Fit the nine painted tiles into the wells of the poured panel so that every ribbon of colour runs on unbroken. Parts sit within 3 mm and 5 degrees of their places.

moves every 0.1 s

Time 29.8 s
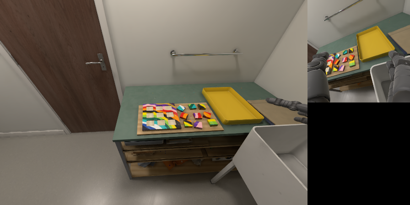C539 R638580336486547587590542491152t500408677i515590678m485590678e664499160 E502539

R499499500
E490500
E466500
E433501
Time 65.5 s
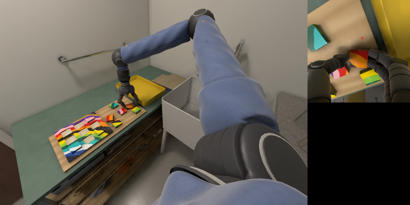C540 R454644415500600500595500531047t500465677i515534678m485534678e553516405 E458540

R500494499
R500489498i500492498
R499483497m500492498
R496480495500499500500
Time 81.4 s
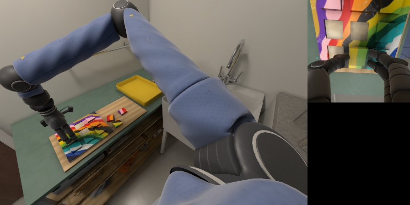C540 R383636343501600500573499431045t500465676i515533678m485533678e474509386 E458540

R495502496
R499500498
hold
hold
hold
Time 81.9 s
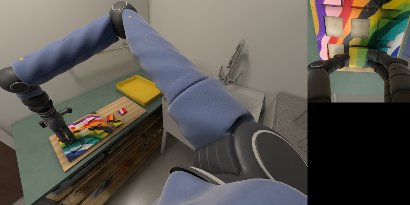C540 R382636342500600500573500432045t500465676i515533678m485533678e472510386 E458540

R501503499
R501507499
R500507499
R500504500t500507499i500494499m500494499
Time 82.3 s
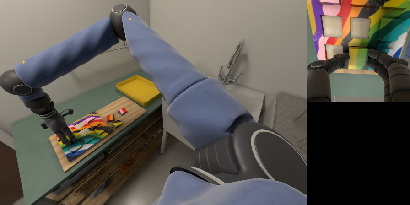C540 R382639342500600500573500432045t500465676i515533678m485533678e472512386 E458540

R500502499t500502500i500498500m500498500
Rt500499500i500501500m500501500
R500500499t500498500i500502500m500502500
Rt500497500i500503500m500503500
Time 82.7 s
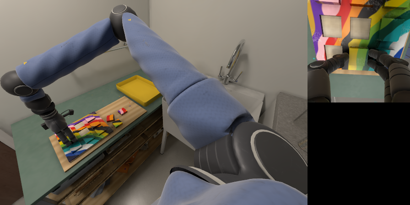C540 R382640343500600500573500432049t500463677i515534678m485535678e472513386 E458540

hold
Rt500499500m500502500
Ri500502500m500502500
hold
Ri500502500m500502500
R500497498i500502500m500502500
R500494499t500499500i500504500m500504500
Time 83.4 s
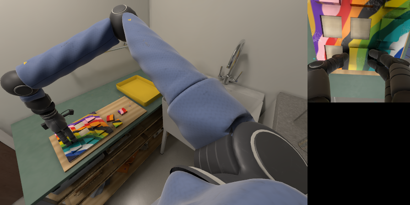C540 R382640343500600500573500432052t500462677i515536678m485536678e472513386 E458540

R501489500i500503500m500503500
R504486502500498500500
R511485509500492500500t500499500e515488504
R520486519500486500500t500499500e525486508
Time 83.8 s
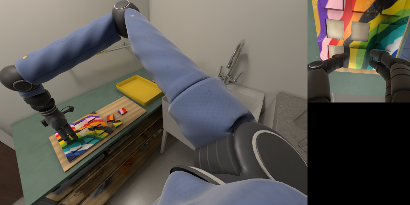C540 R385635345500600500577500436056t500461677i515539678m485539678e476508387 E458540

R529488529500480500500e535487513
R535492534500476500500e541489515
R537494537500474500500
R538497537500473499500
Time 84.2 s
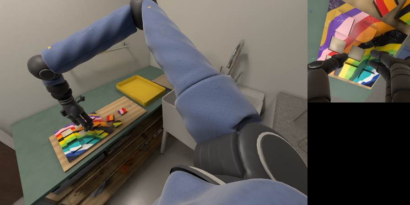C540 R399631359500600500594500466056t500460677i515539678m485539678e493503393 E458540

R538499537501473499500
R538501536501474500500e542496511
R538505536500474500500e541499510
R536508534500475499500e535501508
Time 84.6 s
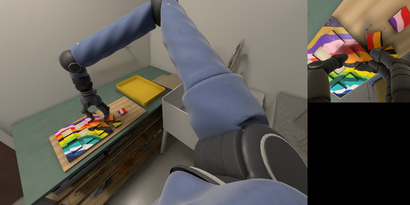C540 R416633376499600500600501506056t500460677i515539678m485539678e513501398 E458540

R529511527501480499500
R519509519501486500500e521513509
R510506510500492500500e514519509
R504504504e507517507
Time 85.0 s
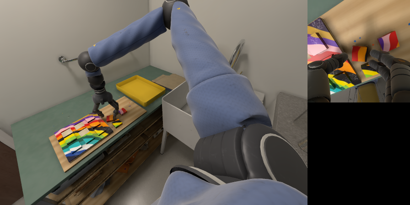C540 R425637385500600499596501529056t500460677i515539678m485539678e522505401 E458540

Re501510504
hold
hold
hold
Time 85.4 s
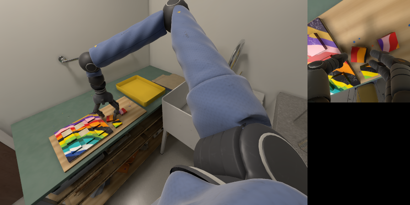C540 R426638385500600499596500529056t500460677i515539678m485539678e523507402 E458540

R502506498
R503512498
R502514498
R500511499t500504500i500496500m500496500
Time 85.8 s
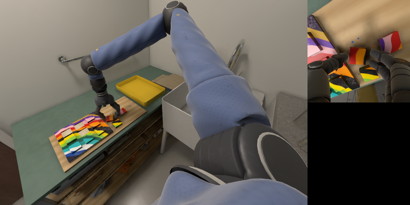C540 R426642385500600499596500529056t500460677i515539678m485539678e522510403 E458540

R499506499501500500500t500505500i500495500
Rt500505500m500495500
R500499498t500505500i500495500m500495500
Rt500501500i500495500
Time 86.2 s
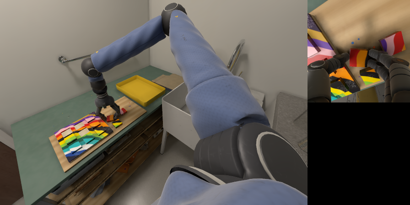C540 R426645385500600500596500529047t500465677i515535678m485535678e522511403 E458540

Rt500502500i500499500m500499500
Rt500506498i500497499m500497499
R500498499t500510498i500495499m500495499
R500495499t500511497i500493498m500493498
R500490499i500492499m500492499
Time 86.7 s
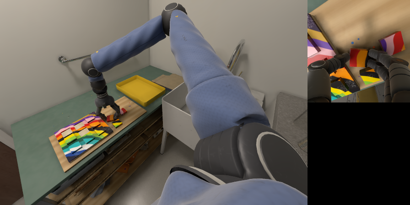C540 R426644385500600500596500529046t500466676i515534678m485534678e522511403 E458540

R499484498500501500500i500492498
R495479496500503500500
R485477491500508500500m500492498
R474479485500513500500e477491493
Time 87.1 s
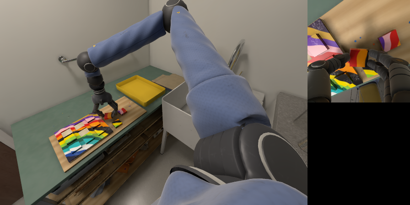C540 R423636383500600500597500523045t500466676i515534678m485534678e521507402 E458540

R462484478500519499500
R453489474500524500500
R451495472500526500500
R451497473500526500500e451508488
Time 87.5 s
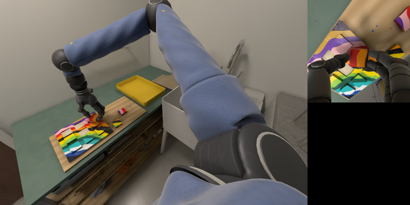C540 R407632375500600500600500494045t500466676i515534678m485534678e502507397 E458540

R450499472500527500500e451509486
R450501472500526501500e452512485
R451504472500526501500
R454507473500525501500
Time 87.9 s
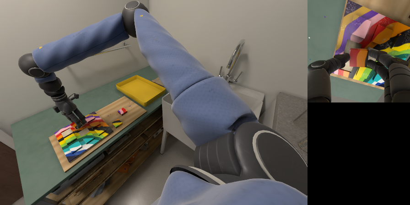C540 R382632362501600499587499450045t500466676i515534678m485534678e480511390 E458540

R463508479501519501500
R473507485501514501500
R486505491500508500500
R496503496
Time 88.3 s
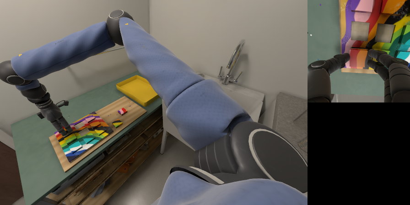C540 R370636356501600500573499432045t500466676i515534678m485534678e468517385 E458540

R499500499500500501500
R500499499
hold
hold
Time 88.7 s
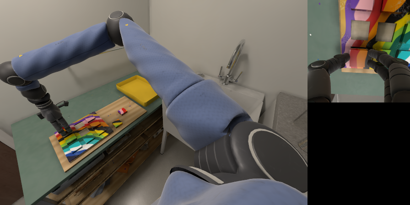C540 R370637356500600500573500432045t500466676i515534678m485534678e468517386 E458540

R500502499
R500506500500501500500
R500506500
R500504499t500507499i500494499m500494499
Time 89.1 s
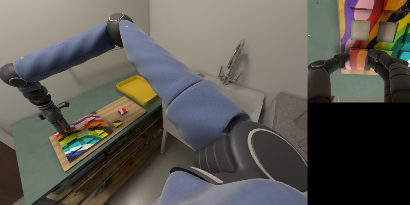C540 R370639356500600499573500431045t500466676i515534678m485534678e468519386 E458540

R500502498t500502500i500498500m500498500
R500501498t500499500i500501500m500501500
R500501499t500498500i500502500m500502500
Rt500497500i500504500m500503500
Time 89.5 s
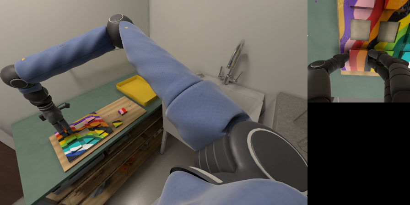C540 R370640356500600500573500431049t500464677i515535678m485535678e468519386 E458540

Ri500503500m500503500
Rm500502500
hold
Ri500502500
hold
R500497499
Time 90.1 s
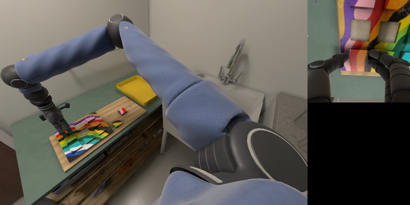C540 R370640356500600499573500431052t500462677i515537678m485537678e468519386 E458540

R500493499t500499500i500504500m500503500
R502489499t500498500i500502500m500502500
R506487500e506492501
R518485503i500499500e516484504
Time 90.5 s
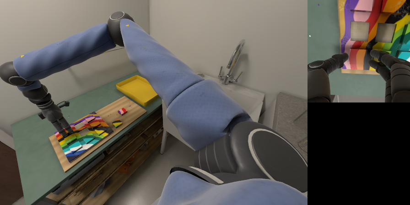C540 R371637356500600500573500431056t500461677i515540678m485539678e469517386 E458540

R532484507t500499500e527473506
R548487511500501500500e541477514
R558490513e551488521
R562494515500501500500e556496523
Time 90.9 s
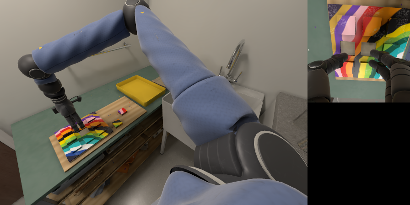C540 R391631361499600500572500431056t500460677i515539678m485539678e487507392 E458540

R562497515500501499500e556499520
R562500515500501499500e557501518
R562502514500501499500e559504517
R561506514500501499500e557507514
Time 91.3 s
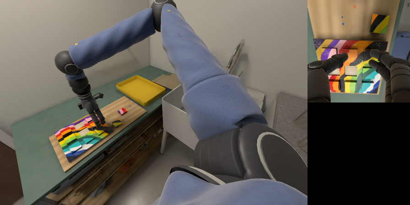C540 R418631367499600500571501430056t500460677i515539678m485539678e514506400 E458540

R558510514500501499500e556510512
R547511511500501499500e545511509
R532510507e530510506
R517508503
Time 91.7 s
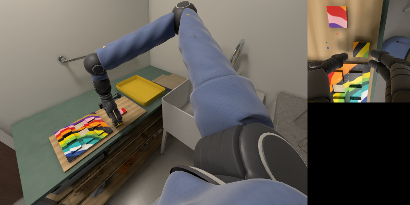C540 R438637372499600500570501429056t500460677i515539678m485539678e533510404 E458540

R506504500500501499500
hold
R500499499
hold
hold
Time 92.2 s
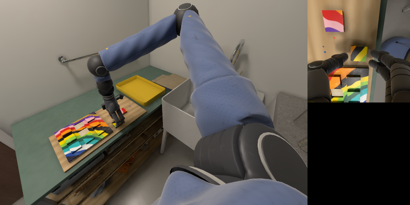C540 R440638373500600500570500428056t500460677i515539678m485539678e535511404 E458540

R500505499
R500512499
R499513499
R499510499t500504500i500496500m500496500
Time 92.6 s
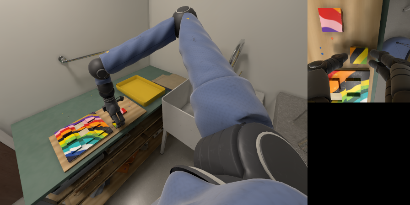C540 R440642373500600500570500428056t500460677i515539678m485539678e533514405 E458540

R500506498t500505500i500495500m500495500
Rt500505500m500495500
R500499499t500505500i500495500m500495500
Rt500501500i500495500m500495500
R500499499t500503500i500499500m500498500
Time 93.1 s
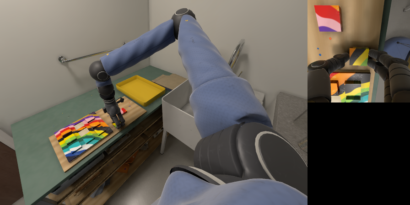C540 R440644373500600500570500428047t500464677i515534678m485534678e533515405 E458540

Rt500507498i500497499m500496499
Rt500511497i500494498m500494498
R500495499i500493498m500493498
R500490499t500511497i500492498m500492498
R499483498
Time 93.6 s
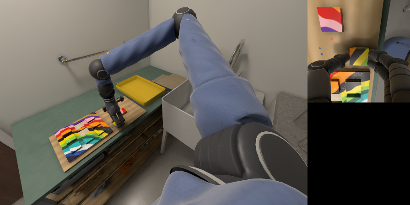C540 R440642373500600500570500428045t500466676i515534678m485534678e534514405 E458540

R495480496e500488496
R485479493t500510498
R473479489500499499500
R461484484500498499500
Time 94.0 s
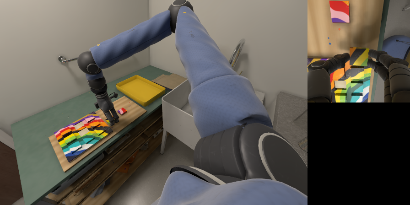C540 R431633370500600500570500429045t500466676i515534678m485534678e528508403 E458540

R454491481e453494492
R450496480500499500500e449497490
R450499479500498501500e450501489
R450503479500498501500e452505489
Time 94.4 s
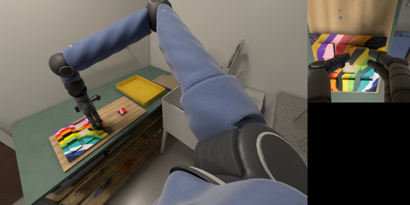C540 R410632361501600500572499431045t500466677i515534678m485534678e506506398 E458540

R453506481e454508488
R462508484500499501500e463509490
R473507488
R486504493500499501500
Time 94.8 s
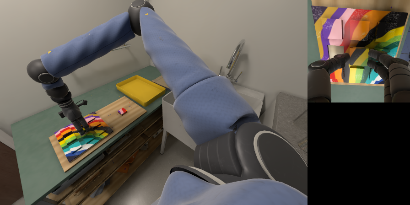C540 R395636356501600500573499432045t500466677i515534678m485534678e488509393 E458540

R496503497
hold
hold
hold
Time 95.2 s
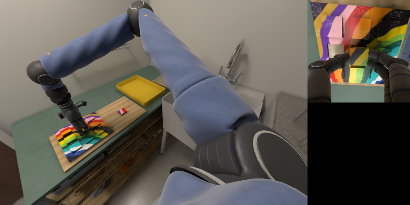C540 R394637356500600500573500432045t500466677i515534678m485534678e487510393 E458540

R499502499
R499505499
R500506499
R500504499t500508498i500494499m500494499
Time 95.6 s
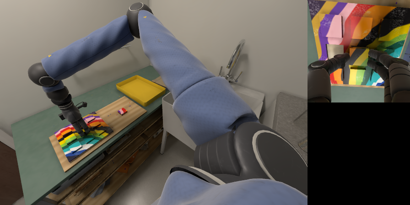C540 R394639356500600500573500432045t500466677i515534678m485534678e487511393 E458540

R500502499t500503500i500498500m500498500
R500501499t500499500i500501500m500501500
R500501499t500498500i500502500m500502500
Rt500497500i500503500m500503500
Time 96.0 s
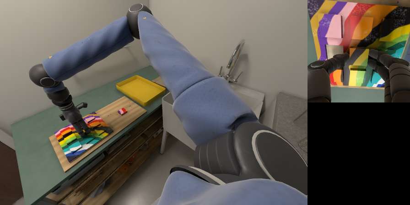C540 R394640356500600500573500432049t500464677i515535678m485535678e486512393 E458540

Ri500503500m500503500
R500499498
Rt500498500i500501500
hold
hold
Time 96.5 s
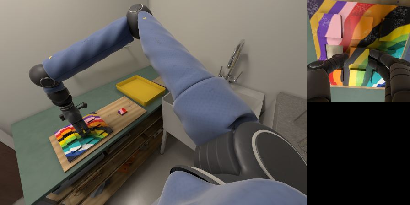C540 R394640356500600500573500432053t500462677i515537678m485537678e486512393 E458540

R500496499
R501493499t500499500i500501500m500502500
R502490500
R504487503501497500500i500501500
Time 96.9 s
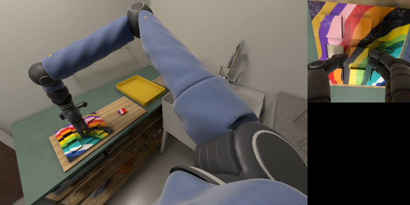C540 R395638356500600500573500432055t500460677i515538678m485539678e487511393 E458540

R512485511501488500500
R522485519500479500500i500501500e527486505
R533488529500470500500e538485508
R540490536500464500500e545487509
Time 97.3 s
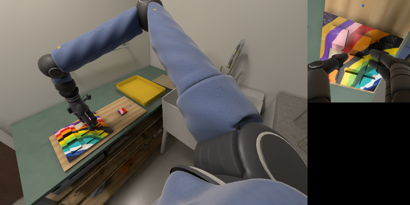C540 R404632365500600500590500457056t500460677i515539678m485539678e499504396 E458540

R542494537500461499500
R541497537500461499500
R540499536501462500500
R540501535501463500500e540495504
